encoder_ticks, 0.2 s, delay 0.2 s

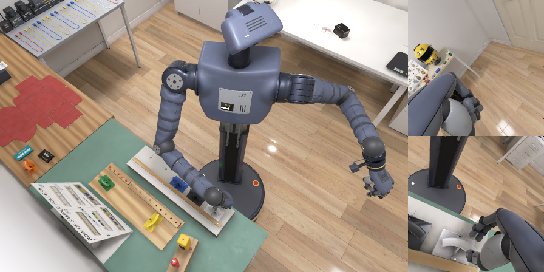R joints 25 14 -59 86 -132 86 94, 364 -21 109, 24 -18 -95, -73 62 -30, 21, tips 15 29 125, 24 65 125, 7 65 125, -10 40 66, -22 39 59. L joints -44 42 53 125 40 -75 36, 302 566 343, 0 0 -100, -75 -67 0, 0, tips 21 -44 80, 18 -47 124, 6 -44 74, -10 -40 66, -22 -38 60. Torso joints 940. Base. Camera 836 36 1444, -53 -12 -84, -17 98 -3
2335,2206,1374,3032,547,3028,3113,21,15,29,125,24,65,125,7,65,125,-10,40,66,-22,39,59,1545,2526,2646,3468,2504,1197,2453,0,21,-44,80,18,-47,124,6,-44,74,-10,-40,66,-22,-38,60,940,0,0,2048

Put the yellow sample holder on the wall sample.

2334,2266,1429,3129,573,3072,3194,21,15,29,125,24,65,126,7,65,125,-10,40,66,-21,39,58,1544,2526,2646,3470,2504,1196,2454,0,22,-44,80,17,-49,125,6,-43,74,-10,-40,67,-23,-39,60,940,0,0,2048
